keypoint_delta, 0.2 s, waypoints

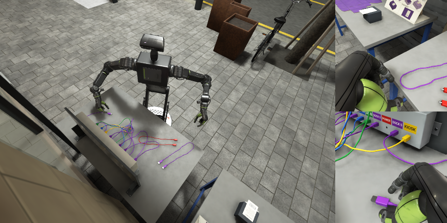R -492 1263 857, 60 79 -13, -20 -1 -98, 19, tips 15 24 125, 15 70 126, 6 44 74, -10 41 66, -21 39 60. L 338 1130 665, -50 80 -32, -54 0 84, 18, tips 15 -24 124, 15 -70 125, 7 -43 74, -10 -41 66, -21 -39 59. Base. Camera 1310, 6 82 57, 100 -8 0

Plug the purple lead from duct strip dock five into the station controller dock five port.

R500501499499500496500501505t500501499i500500500m500500500r500500500l500500500 L500500500502500496497500504t500500500i500500500m500500500r500500500l499500500
